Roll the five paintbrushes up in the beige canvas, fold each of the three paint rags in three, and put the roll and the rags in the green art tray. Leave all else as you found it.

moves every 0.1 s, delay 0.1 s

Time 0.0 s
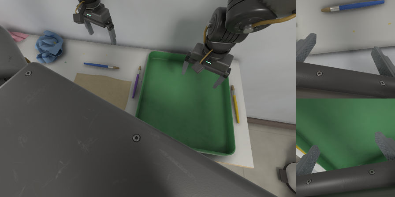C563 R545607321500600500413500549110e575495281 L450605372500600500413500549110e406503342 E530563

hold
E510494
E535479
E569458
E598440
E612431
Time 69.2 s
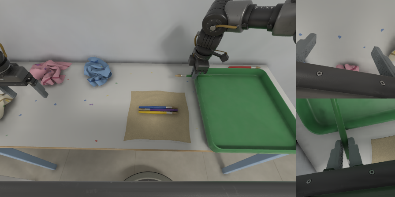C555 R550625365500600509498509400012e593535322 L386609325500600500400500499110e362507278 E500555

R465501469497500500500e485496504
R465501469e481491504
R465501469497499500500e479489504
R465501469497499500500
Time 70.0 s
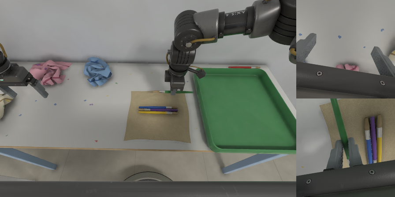C555 R523626341500600502498502400012e577533325 L386609325500600500400500499110e362507278 E500555

R466502470498500500500
R472511475
R479520481e479513503
R489521489
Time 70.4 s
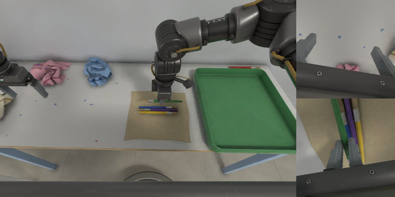C555 R512629331500600501498501400012e569535327 L386609325500600500400500499110e362507278 E500555

R496513496
R499508499
R500506500
R500506500
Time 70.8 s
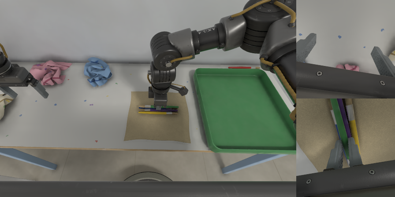C555 R510635329500600500498500400012e565540327 L386609325500600500400500499110e362507278 E500555

R500506500
R500504500
hold
hold
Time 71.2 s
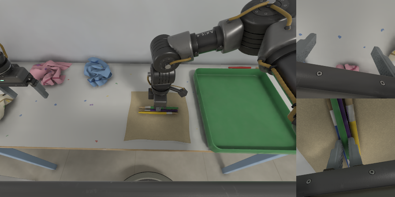C555 R510637329500600500498500400012e565542327 L386609325500600500400500499110e362507278 E500555

R500500500500500500508
hold
hold
hold
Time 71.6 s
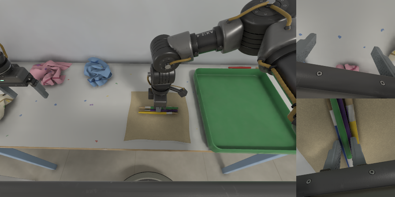C555 R510637329500600500498500400020e565542327 L386609325500600500400500499110e362507278 E500555

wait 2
R501499500
R501494500
R500488500
R500485500
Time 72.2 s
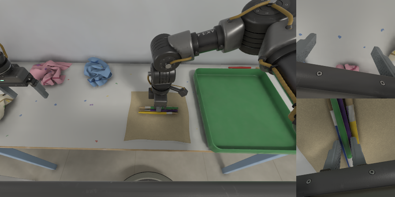C555 R510635330500600500498500400020e565540327 L386609325500600500400500499110e362507278 E500555

R500486499
R500490500
hold
hold
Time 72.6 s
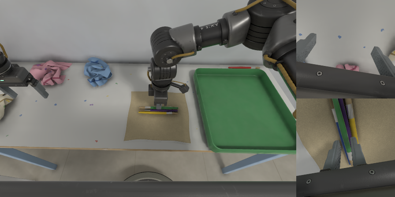C555 R510631330500600500498500400020e566537327 L386609325500600500400500499110e362507278 E500555

hold
R518490505
R536481510e533476494
R549474514e544466490
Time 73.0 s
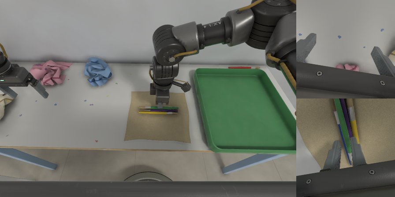C555 R514628331500600500498500400020e568537327 L386610325500600500400500499110e363507278 E500555

R549476514e542471488
R548483519501500500500e542482488
R548492525503500500500
R548498529505500500500
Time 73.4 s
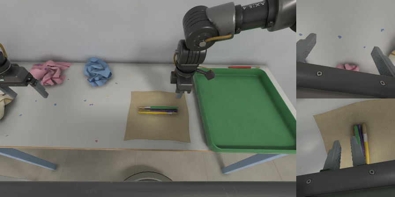C555 R533620338500600501498501400020e584526323 L386609325500600500400500499110e362507278 E500555

R549499529505500499500
R549499529505500499500
R548499529505500499500
R548499529505500500500e529499486
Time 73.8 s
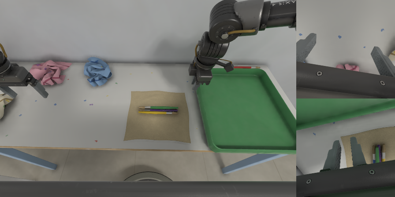C555 R551620349500600508498508400020e599526318 L386609325500600500400500499110e362507278 E500555

R548499529505500500500
R548498529505500500500
R548498529505500500500
R548498529506500499500
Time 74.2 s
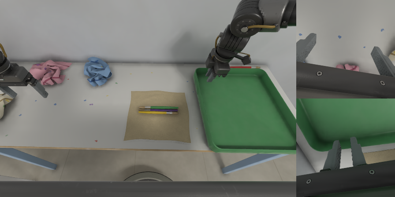C555 R570619360500599514498514401020e610526313 L386609325500600500400500499110e362507278 E500555

R548499529506501499500
R547499529505501500500e514503491
R548499529505500500503e512503492
R548498529506500500500e510504494
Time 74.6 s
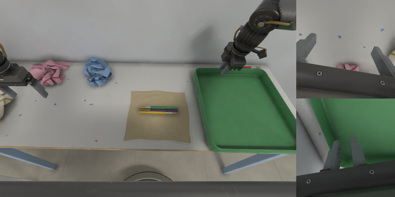C555 R591618373500598521498521402020e618528308 L386609325500600500400500499110e362507278 E500555

R548498528506500499500e508506496
R549498529505500499500e507514498
R548499529505500500500
R547499529505500500500
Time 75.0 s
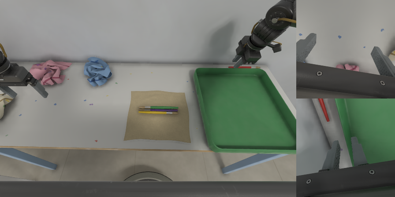C555 R608618384500596527498527404023e620530307 L386609325500600500400500499110e362507278 E500555

R545500528505500500500
R533506521504500499500e493518508
R519515513
R509521509
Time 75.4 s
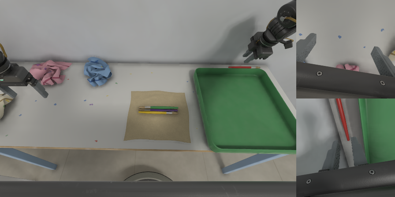C555 R623620393500595532499532405023e618539310 L386609325500600500400500499110e362507278 E500555

R508522508
R508521508
R508519507
R505513505
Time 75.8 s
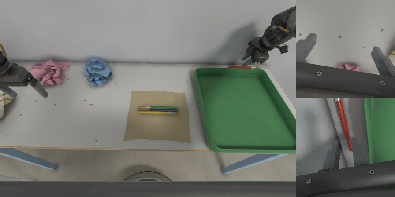C555 R627629396500595532498532405023e613546314 L386609325500600500400500499110e362507278 E500555

hold
hold
hold
hold
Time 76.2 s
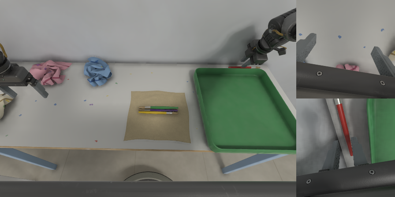C555 R627630397501595533499533405023e612548315 L386609325500600500400500499110e362507278 E500555

R500501500
R501503501
R501505502
R501506502
R501506502
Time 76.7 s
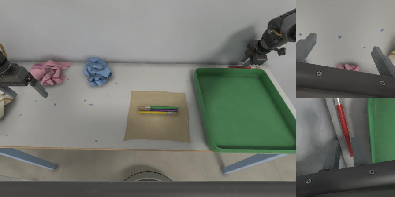C555 R627631397501595533499533405023e610550316 L386609325500600500400500499110e362507278 E500555

R502506502
R501505502
R501506502
R501506502
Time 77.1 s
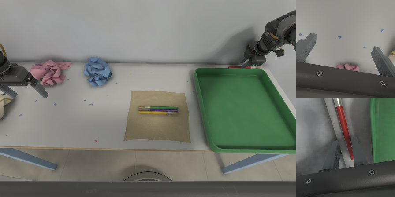C555 R628634398500595533499533405023e608552317 L386609325500600500400500499110e362507278 E500555

R502506502
R502505503
R501505502
R500504501
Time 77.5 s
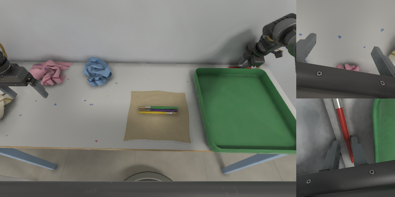C555 R628636399500595532498532405023e605555318 L386609325500600500400500499110e362507278 E500555

R500504500
R500503500
R500503500
R500503501
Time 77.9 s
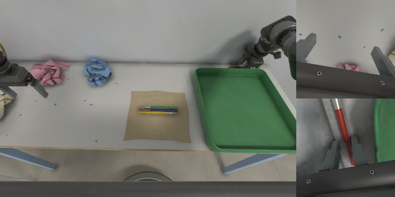C555 R629637399501595532498532405023e604557318 L386609325500600500400500499110e362507278 E500555

hold
hold
hold
R500500498499500500500
R500501496497500500500
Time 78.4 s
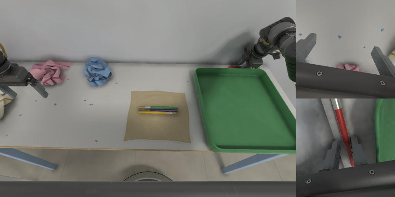C555 R628638399501595533498533405023e603558318 L386609325500600500400500499110e362507278 E500555

R500501495496500500500
R500501496496500500500
R500500496497500500500
R500500495497500500500
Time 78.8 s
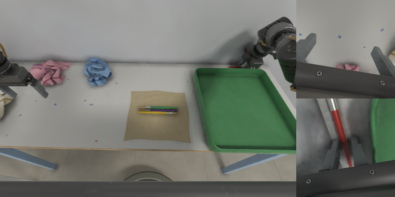C555 R629639398500596528498528404023e600560320 L386609325500600500400500499110e362507278 E500555

R500500495496500500500
R499501495496500500500
R499501495496500500500
R500501495497501501497
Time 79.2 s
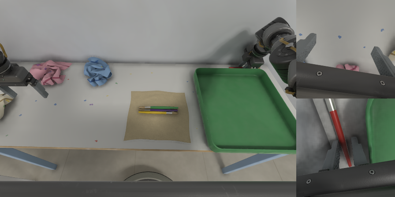C555 R628639396501597524499524403023e598561320 L386609325500600500400500499110e362507278 E500555

R500501497
R499502499e495507501
hold
hold
